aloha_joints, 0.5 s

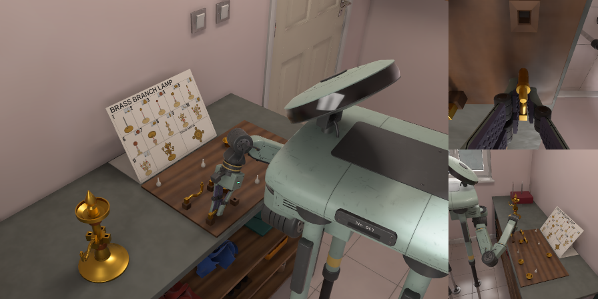R joints 95 70 -71 143 -72 97 -34, 488 -40 865, 4 41 -91, -99 10 0, 9. Torso joints 616. Base. Camera -133 840 1903, 45 -67 -59, -82 -57 2
[1.657, 1.228, -1.235, 2.504, -1.259, 1.700, -0.591, 0.07, 0.616, 0.000, 0.000, 0.000]

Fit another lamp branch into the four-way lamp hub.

[1.626, 1.267, -1.171, 2.492, -1.197, 1.701, -0.555, 0.00, 0.616, 0.000, 0.000, 0.000]
